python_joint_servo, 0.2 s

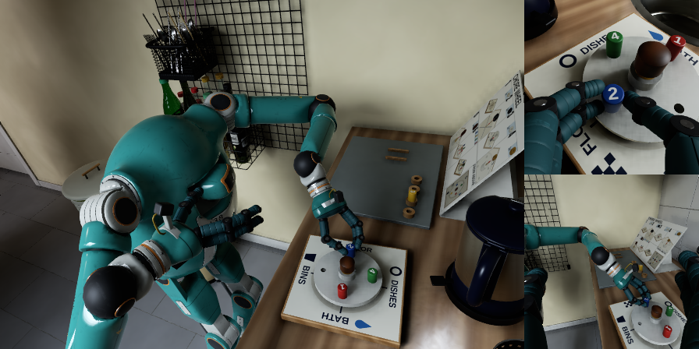R joints 31 56 32 122 130 -72 65, 344 -217 353, 22 97 -7, 98 -22 4, 126, tips 0 -75 146, 12 74 147, -12 74 147. L joints 78 51 -67 120 -141 56 -32, 515 -6 73, 61 -50 -62, -63 -78 0, 16, tips 0 18 145, 12 -15 146, -12 -14 146. Torso joints 472. Base. Camera 686 -606 777, -43 68 -59, 89 44 -15
right.servo_j([0.540, 0.984, 0.555, 2.134, 2.262, -1.263, 1.141])
right.gripper.move(0.126)
right.move_thumb(0.000, -0.075, 0.146)
right.move_index(0.012, 0.074, 0.147)
right.move_middle(-0.012, 0.074, 0.147)
left.servo_j([1.362, 0.895, -1.175, 2.092, -2.469, 0.984, -0.560])
left.gripper.move(0.016)
left.move_thumb(0.000, 0.018, 0.145)
left.move_index(0.012, -0.015, 0.146)
left.move_middle(-0.012, -0.014, 0.146)
torso.move(0.472)
base.move(0.000, 0.000, 0.000)

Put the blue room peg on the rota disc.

left.servo_j([1.352, 0.891, -1.179, 2.089, -2.483, 0.979, -0.558])
left.gripper.move(0.001)
left.move_thumb(0.000, 0.012, 0.143)
left.move_index(0.012, -0.009, 0.145)
left.move_middle(-0.012, -0.008, 0.144)
